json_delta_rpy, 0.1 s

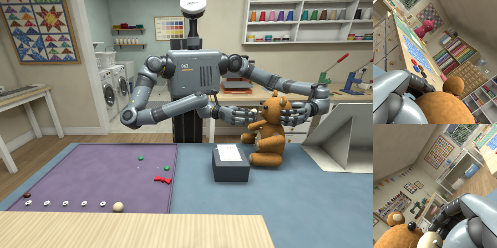R 456 133 194, 33 94 1, 94 -33 4, 38, tips 16 18 123, 26 72 124, 6 73 124, -14 42 56. L 502 228 215, -38 -92 -1, -92 38 2, 96, tips 16 20 119, 28 -93 126, 6 -98 126, -17 -92 122. Base. Camera 1067 -293 469, -88 22 -42, 24 97 -2

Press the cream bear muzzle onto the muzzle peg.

{"right": {"position": {"x": 0.4, "y": 0.3, "z": 2.1}, "grip": 0.24}, "left": {"grip": 0.87}}
